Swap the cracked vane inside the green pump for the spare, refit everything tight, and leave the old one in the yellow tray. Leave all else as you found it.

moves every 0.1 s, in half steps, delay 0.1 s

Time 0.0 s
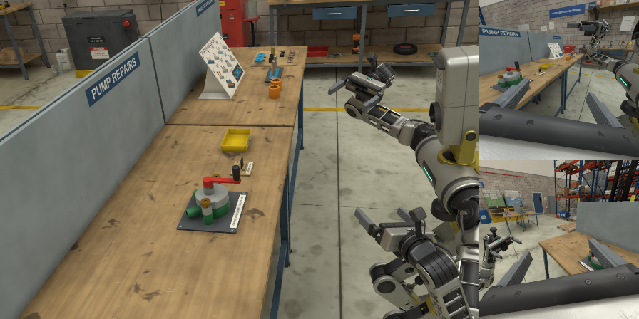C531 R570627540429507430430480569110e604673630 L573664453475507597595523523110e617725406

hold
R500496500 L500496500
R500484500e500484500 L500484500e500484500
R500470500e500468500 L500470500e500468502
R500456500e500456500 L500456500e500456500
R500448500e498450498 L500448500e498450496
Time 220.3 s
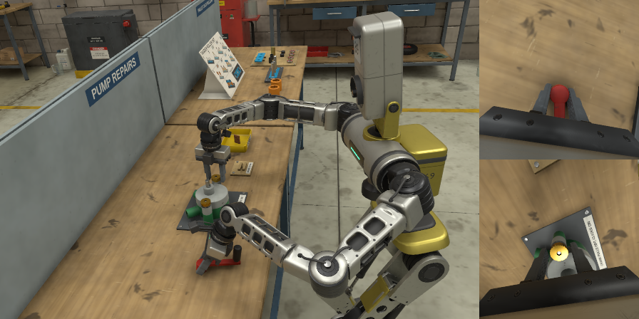C531 R464697550500600500593500462045e514655600 L454716466447585500505503600031e536678417

R500500500
hold
hold
R500500500500466500496
R500500500500430500500
R500500500500416500500
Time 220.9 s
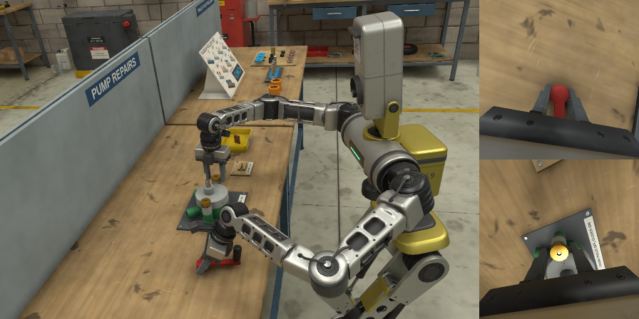C531 R464697550500600500596500472041e514655600 L454716466447585500505503600031e536678417

R500500500500416500500
R500500500500414500500
R500500500500420500500
R500500500500450500500
hold
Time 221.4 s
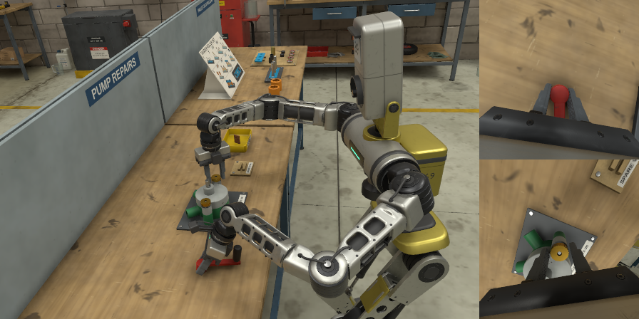C531 R464697550500600500586500551041e514655600 L454716466447585500505503600031e536678417

hold
R500500500500500500460
hold
hold
hold
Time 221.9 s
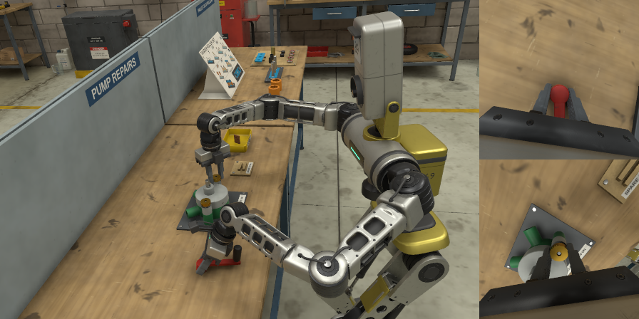C531 R464697550500600500584500554030e514655600 L454716466447585500505503600031e536678417

R498500500500506500500e504492504
R498500500500534500500
R500500500500566500500
R500500500500582500500
R498500500500582500500
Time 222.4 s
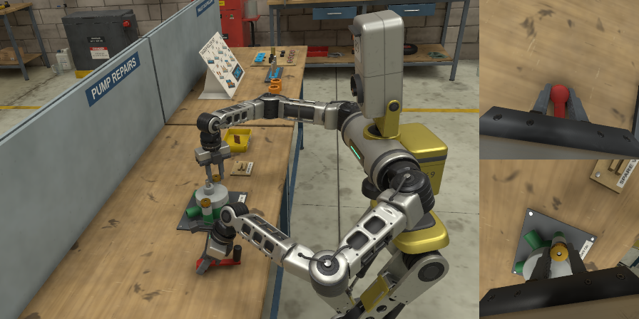C531 R464697550500600500596500527032e514654600 L454716466447585500505503600031e536678417

R498500500500564500500
R498500498500542502500
R498500500500524502500
R498500502500512500500
hold
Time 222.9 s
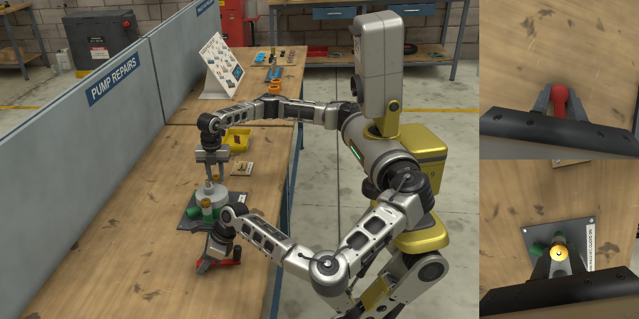C531 R464697550500600500599500487031e514654600 L454716466447585500505503600031e536678417

hold
R500500500500502500513
hold
R500500500
hold
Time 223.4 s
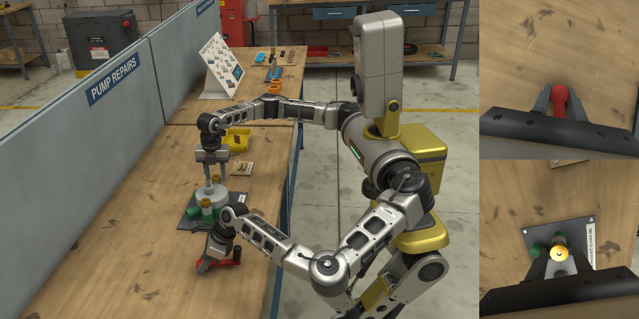C531 R464697550500600500599500485044e514654600 L454716466447585500505503600031e536678417

hold
hold
R500480500 L500480500
R500460502 L500460504500502498500
R505442516502500506500 L501438514500506498500
R511436535503500510500 L504428530500508496500
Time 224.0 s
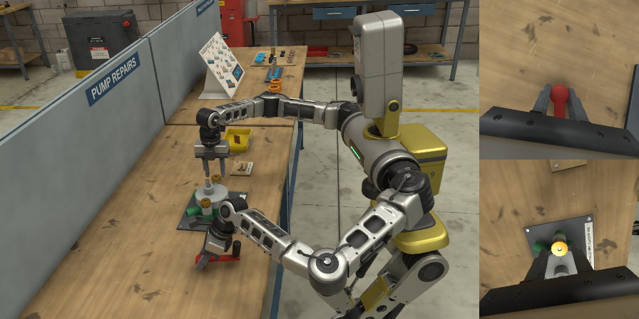C531 R464690551498600501599502485044e515651600 L454708467448585501507503600031e534674417

R519442564503500514500 L504422554500510494500
R526456586505500516500 L503426572498514494500
R529468600505500518500 L504434587498514494500
R533476603505500516500 L505444595500514494500
R533482601503500514500 L505454601500514494500
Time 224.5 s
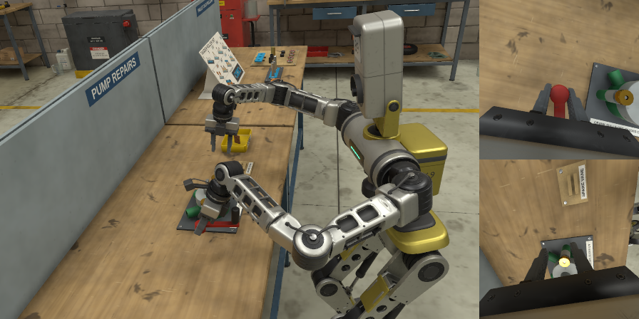C531 R470679571484599504598516485044e524648615 L455691484452588506518503598031e527666427

R529484594503500512500 L505460603500514494500
R526486582503500510500 L504464605500512494500
R523490568503500508500 L505466603500512494500
R516492549504500506500 L505466603500512496500
R510494533502500504500 L505468603500512496500
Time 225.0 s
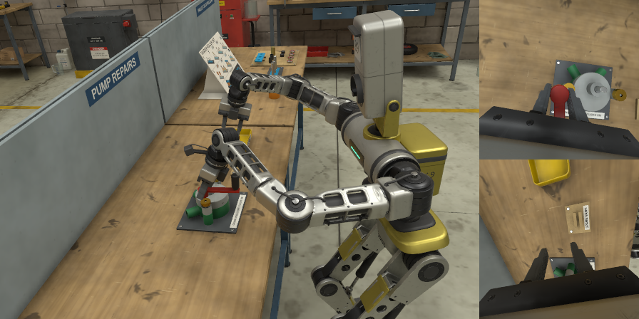C531 R478675594473596507595527486044e544650632 L457680514459590512531501595031e520655453

R503498516 L505478597500512494500
L504490585500512494500
L502510558500510496500
R500500498 L502526532500506498500
L501532512
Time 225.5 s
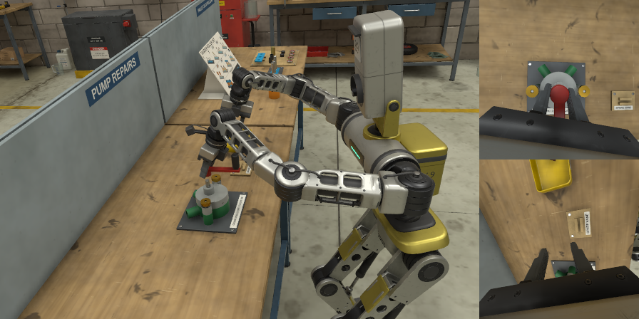C531 R478675596473596507595528486044e545650633 L458680533464592515539500592031e521651472

L500526504500502500500
L500516500
hold
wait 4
L498502498
L498506498
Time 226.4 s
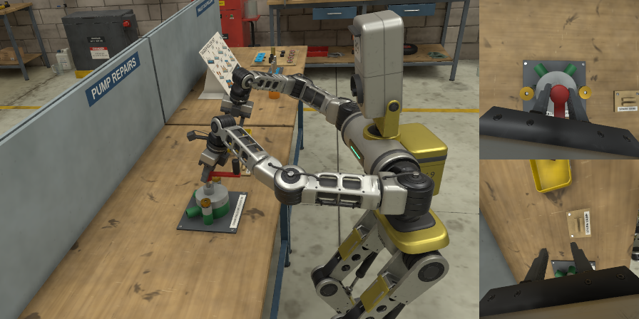C531 R478675596473596507595528486044e545650633 L458684534464592515540500592031e521653471

L500510500
L502512502
L500512500
L500510500
L500508500
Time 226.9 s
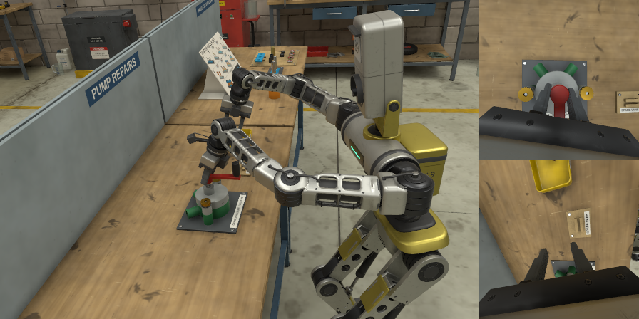C531 R478675596473596507595528486044e545650633 L458686534464592515540500592031e521654471

L502510500
L500510500
L500510500
L500508500
hold
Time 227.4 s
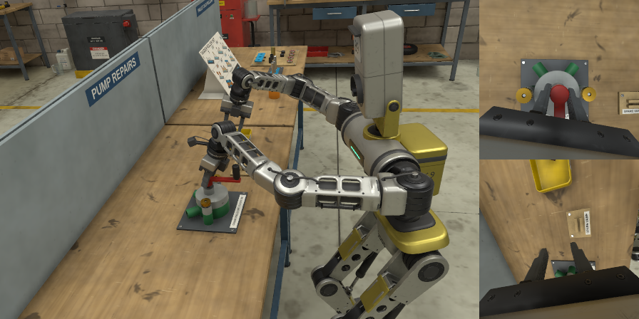C531 R478675596473596507595528486044e545650633 L458689534464592515540500592031e520656470

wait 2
L500506500
L500510500
L500516500500500500500
L500520500
L500526498
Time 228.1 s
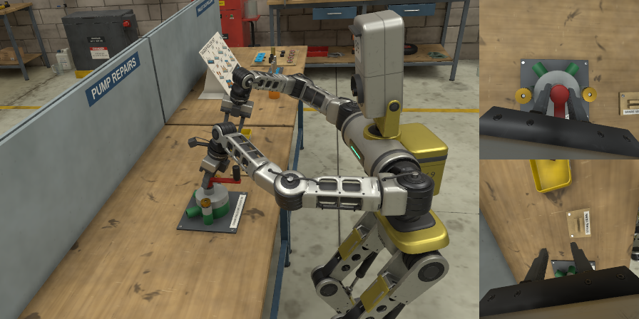C531 R478675596473596507595528486044e545650633 L458689534463592516540500592031e520657470

L500530498
L500536500
L500540500
L498502502500500498500
L500502500498500498500
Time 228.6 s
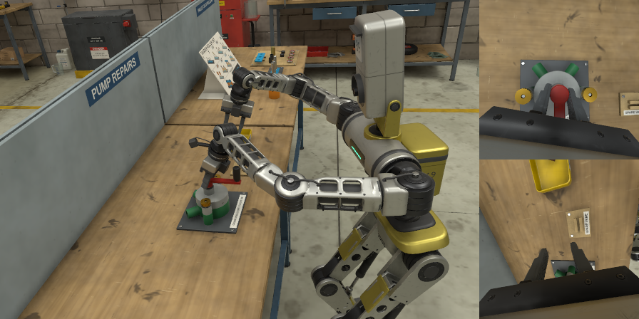C531 R479675596473596507595528486044e545650633 L457690534462591516540500591031e520657469

hold
hold
hold
L500502500500500500500
hold
